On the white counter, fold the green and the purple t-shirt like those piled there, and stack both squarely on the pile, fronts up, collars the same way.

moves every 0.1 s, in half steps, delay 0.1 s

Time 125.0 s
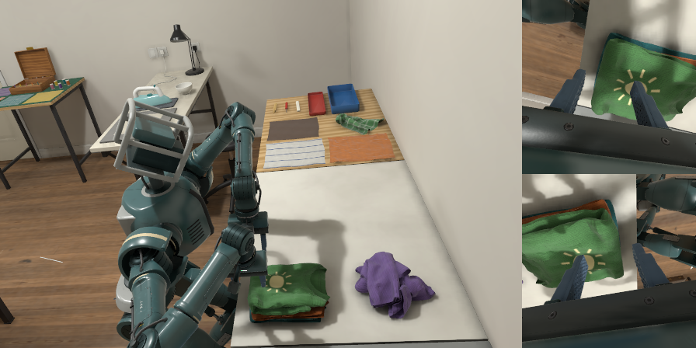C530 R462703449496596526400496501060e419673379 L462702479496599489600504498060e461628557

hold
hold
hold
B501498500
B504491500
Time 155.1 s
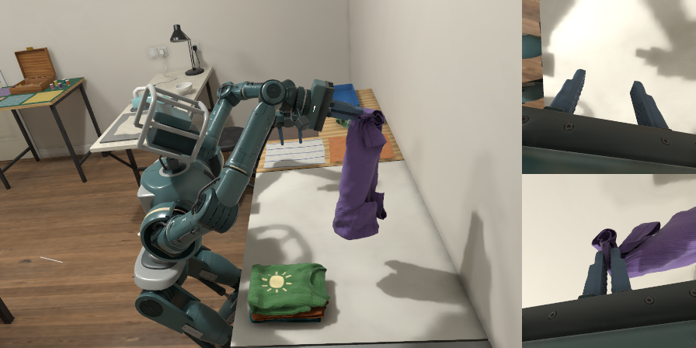C530 R544605480594534495466594502007e453634441 L500683610500600500600500495060e443642656

R499500465 B499518500
R500500463 B499518500
R498500462 B500518500
R499498465 B500518500
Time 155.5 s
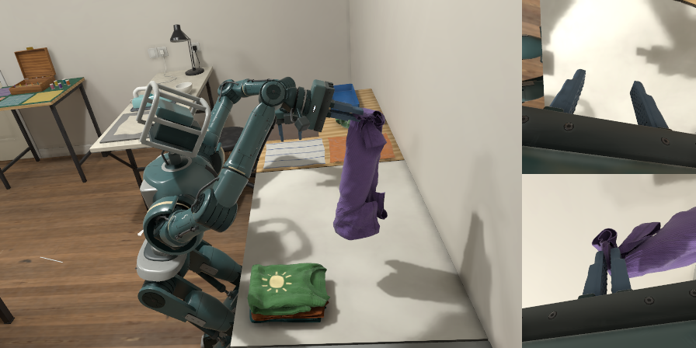C530 R544605480594534495466594502007e451636445 L501683617500600500600500495060e443642664

R500500463 B500518500
R499500465 B500518501
R499500465 B500517501
R500500463 B499517500
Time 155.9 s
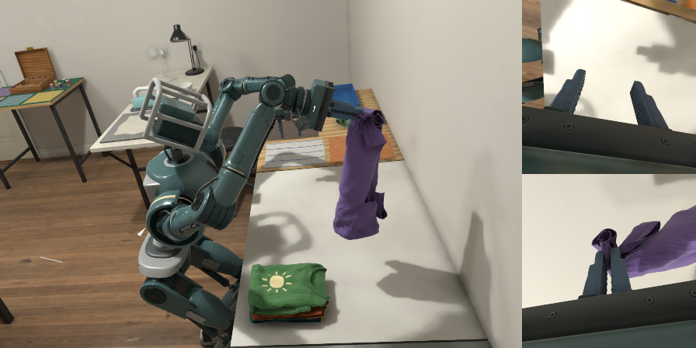C530 R545605480594534495466594502007e450638449 L501683625500600500600500495060e444642672

R498500467 B499517500
R496500466 B500518500
R498500467 B500518500
R501500466 B500517500
